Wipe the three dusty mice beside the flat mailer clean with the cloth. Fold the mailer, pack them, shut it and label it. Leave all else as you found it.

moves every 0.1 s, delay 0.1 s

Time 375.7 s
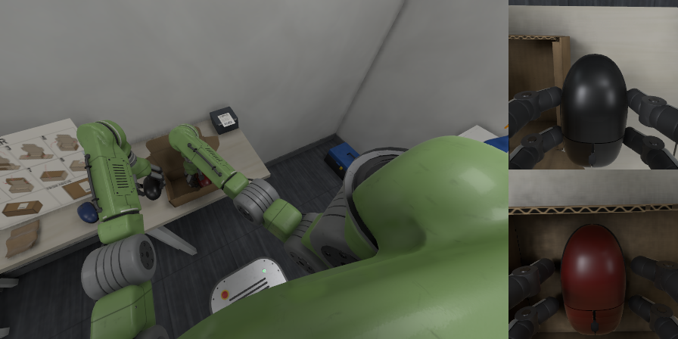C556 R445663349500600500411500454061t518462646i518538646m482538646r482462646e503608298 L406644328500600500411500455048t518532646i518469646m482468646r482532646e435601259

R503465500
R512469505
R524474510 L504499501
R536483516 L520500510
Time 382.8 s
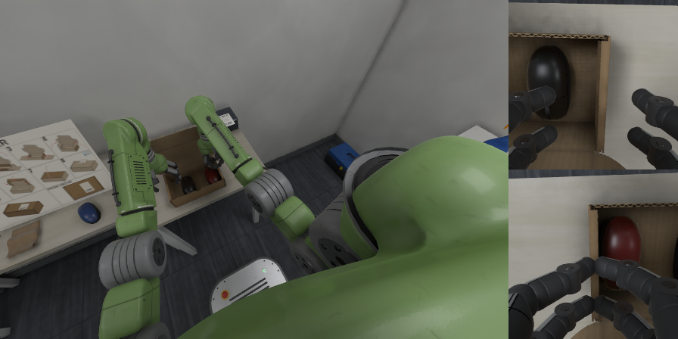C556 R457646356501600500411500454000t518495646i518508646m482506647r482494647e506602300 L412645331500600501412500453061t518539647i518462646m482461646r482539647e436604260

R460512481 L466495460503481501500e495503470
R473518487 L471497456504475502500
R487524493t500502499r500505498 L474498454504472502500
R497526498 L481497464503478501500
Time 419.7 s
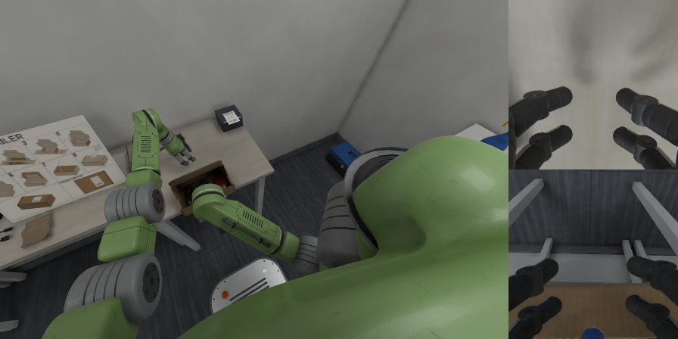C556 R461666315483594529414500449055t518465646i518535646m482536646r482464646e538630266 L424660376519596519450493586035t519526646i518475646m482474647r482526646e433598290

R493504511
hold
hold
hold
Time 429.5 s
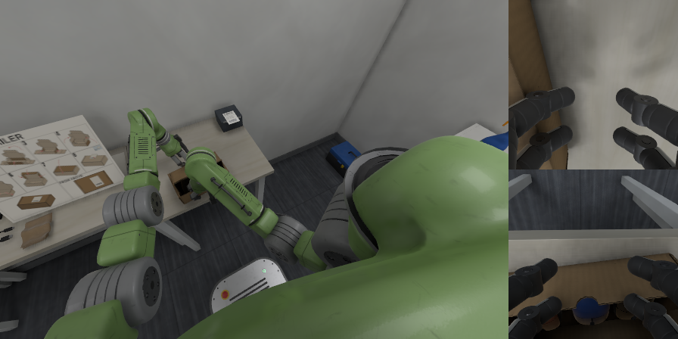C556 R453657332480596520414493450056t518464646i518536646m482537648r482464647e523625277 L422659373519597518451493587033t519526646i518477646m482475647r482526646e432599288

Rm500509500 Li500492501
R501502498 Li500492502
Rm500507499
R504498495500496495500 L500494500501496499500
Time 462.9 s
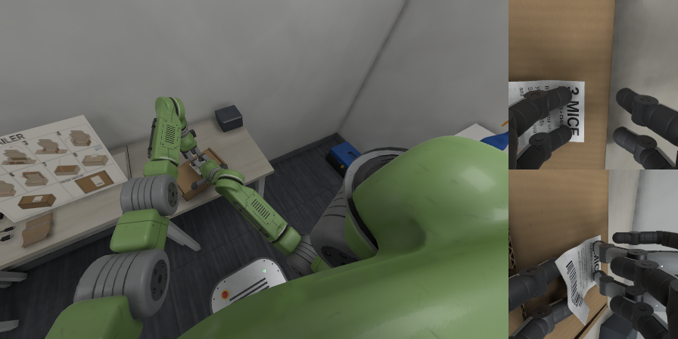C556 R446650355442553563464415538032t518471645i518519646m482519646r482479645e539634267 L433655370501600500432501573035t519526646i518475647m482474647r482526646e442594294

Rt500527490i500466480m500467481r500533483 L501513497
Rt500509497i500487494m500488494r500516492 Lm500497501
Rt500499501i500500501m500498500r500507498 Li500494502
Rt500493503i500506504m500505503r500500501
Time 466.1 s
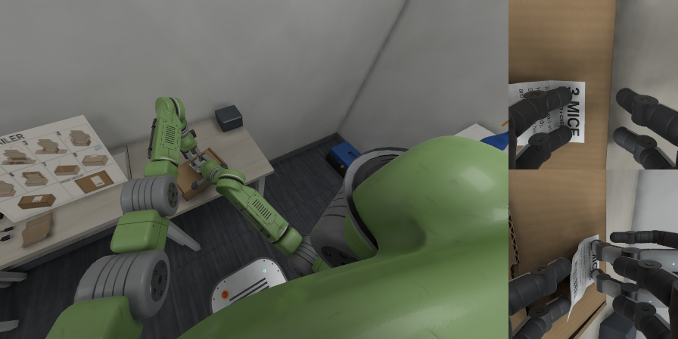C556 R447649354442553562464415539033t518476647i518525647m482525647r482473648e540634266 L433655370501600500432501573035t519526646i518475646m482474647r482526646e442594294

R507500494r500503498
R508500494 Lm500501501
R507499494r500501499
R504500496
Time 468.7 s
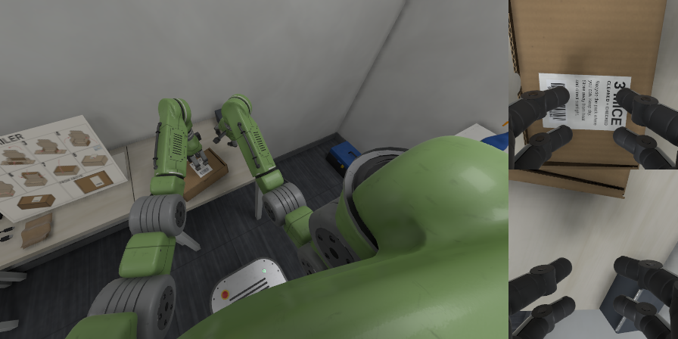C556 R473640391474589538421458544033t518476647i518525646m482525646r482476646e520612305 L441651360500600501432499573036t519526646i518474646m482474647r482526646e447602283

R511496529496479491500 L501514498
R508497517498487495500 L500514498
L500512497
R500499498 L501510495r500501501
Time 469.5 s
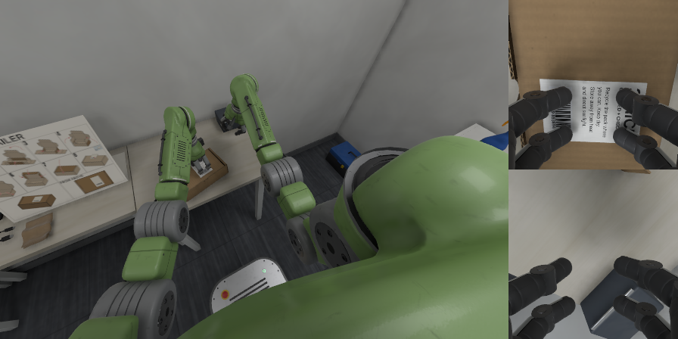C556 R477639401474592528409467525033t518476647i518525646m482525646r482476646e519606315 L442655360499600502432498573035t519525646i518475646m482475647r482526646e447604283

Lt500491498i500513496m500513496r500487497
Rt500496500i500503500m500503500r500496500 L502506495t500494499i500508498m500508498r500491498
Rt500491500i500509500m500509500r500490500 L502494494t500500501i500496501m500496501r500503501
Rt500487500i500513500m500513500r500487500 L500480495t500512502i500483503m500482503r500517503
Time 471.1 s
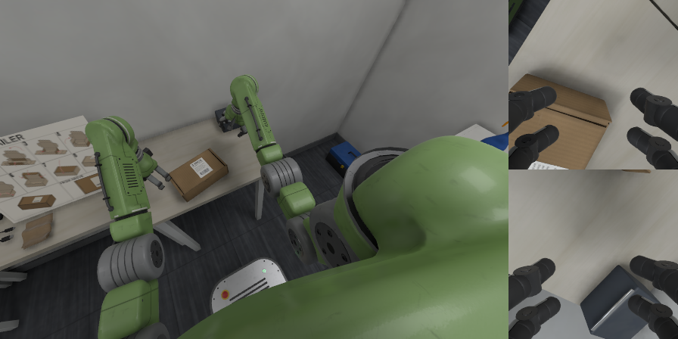C556 R477640400474593528409467525060t518462647i518538647m482538646r482463646e520607315 L404641331494599509408490538059t519537647i518462646m482462647r482538647e435608258

L476497481501492502500
hold
hold
hold
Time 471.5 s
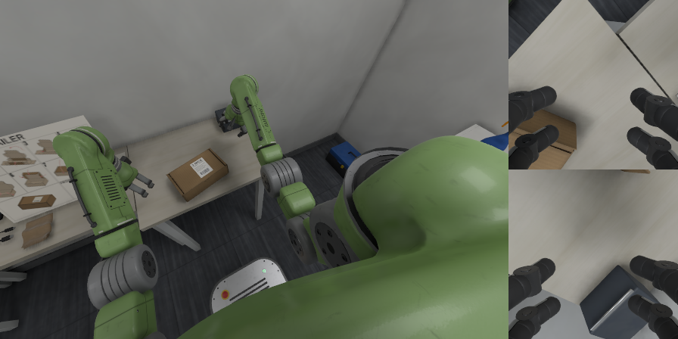C556 R477640400474593528409467525060t518462647i518538647m482538646r482463646e520607315 L396640325491599511405488529059t519537647i518462646m482462647r482538647e434609256

hold
hold
R501498498
R501498498
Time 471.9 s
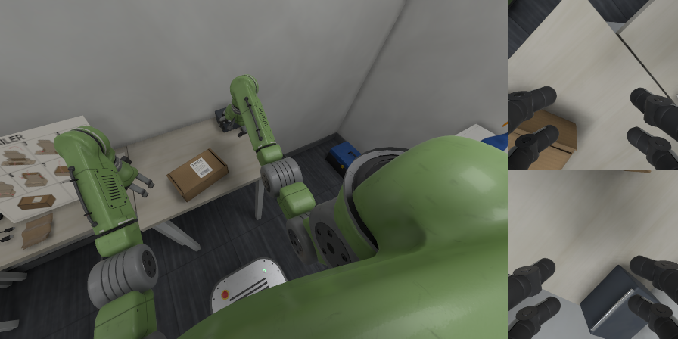C556 R477640400474593528409467525060t518462647i518538647m482538646r482463646e520607315 L396640325491599510405488529059t519537647i518462646m482462647r482538647e434609255

hold
hold
hold
hold
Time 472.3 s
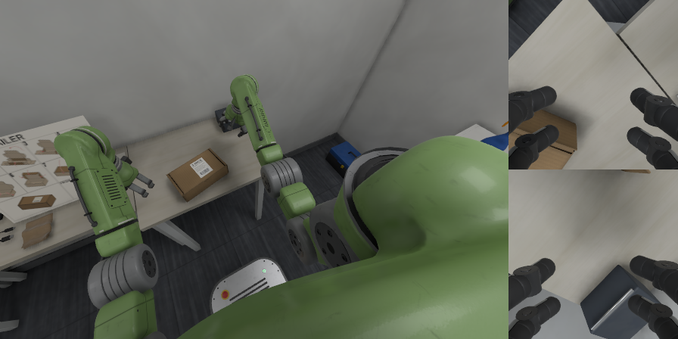C556 R477639400474593528409467525060t518462647i518538647m482538646r482463646e520607315 L396640325491599510405488529059t519537647i518462646m482462647r482538647e434609255

hold
hold
hold
hold
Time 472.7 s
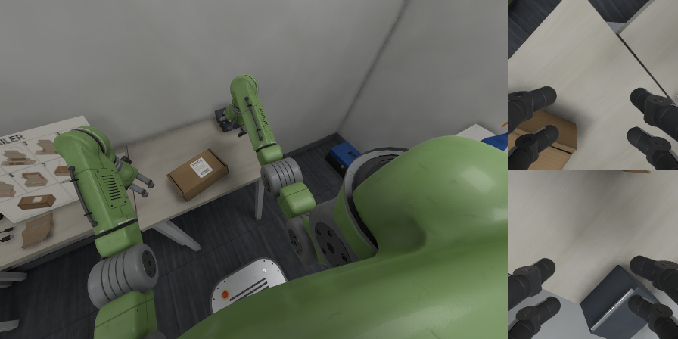C556 R477639400474593528409467525060t518462647i518538647m482538646r482463646e520607315 L396640325491599510405488529059t519537647i518462646m482462647r482538647e434609255

hold
hold
hold
hold
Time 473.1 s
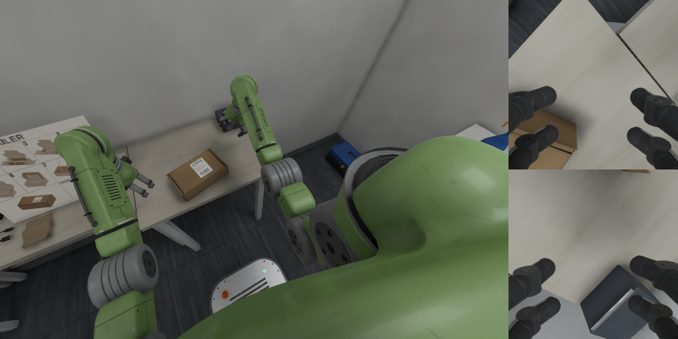C556 R477639400474593528409467525060t518462647i518538647m482538646r482463646e520607315 L396640325491599510405488529059t519537647i518462646m482462647r482538647e434609255

done
